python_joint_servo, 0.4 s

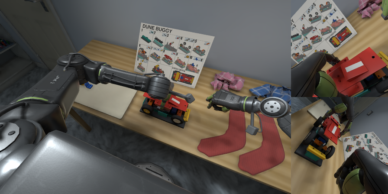R joints 48 51 -60 97 98 -44 -56, 492 -139 106, 23 21 -95, 19 95 26, 0, tips 21 44 80, 17 46 124, 6 43 75, -10 40 66, -22 39 60. L joints 69 33 -89 119 33 -87 86, 445 68 122, 0 1 -100, -100 2 0, 88, tips 15 3 124, 23 -99 125, 6 -99 125, -10 -43 55, -22 -42 51. Torso joints 446. Base. Head 22 55. Camera 91 26 624, 53 22 -82, 38 -93 0
right.servo_j([0.832, 0.894, -1.054, 1.698, 1.708, -0.762, -0.983])
right.gripper.move(0.000)
right.move_thumb(0.021, 0.044, 0.080)
right.move_index(0.017, 0.046, 0.124)
right.move_middle(0.006, 0.043, 0.075)
right.move_ring(-0.010, 0.040, 0.066)
right.move_little(-0.022, 0.039, 0.060)
left.servo_j([1.205, 0.575, -1.547, 2.081, 0.568, -1.523, 1.499])
left.gripper.move(0.088)
left.move_thumb(0.015, 0.003, 0.124)
left.move_index(0.023, -0.099, 0.125)
left.move_middle(0.006, -0.099, 0.125)
left.move_ring(-0.010, -0.043, 0.055)
left.move_little(-0.022, -0.042, 0.051)
torso.move(0.446)
base.move(0.000, 0.000, 0.000)
head.move(0.388, 0.955)

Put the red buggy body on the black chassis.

right.servo_j([0.832, 0.894, -1.054, 1.699, 1.709, -0.762, -0.984])
right.move_index(0.017, 0.047, 0.125)
right.move_middle(0.006, 0.044, 0.075)
left.servo_j([1.180, 0.544, -1.564, 2.055, 0.529, -1.521, 1.515])
left.gripper.move(0.073)
left.move_thumb(0.015, -0.010, 0.125)
left.move_index(0.023, -0.093, 0.126)
left.move_middle(0.006, -0.093, 0.125)
left.move_ring(-0.010, -0.044, 0.055)
left.move_little(-0.021, -0.041, 0.051)
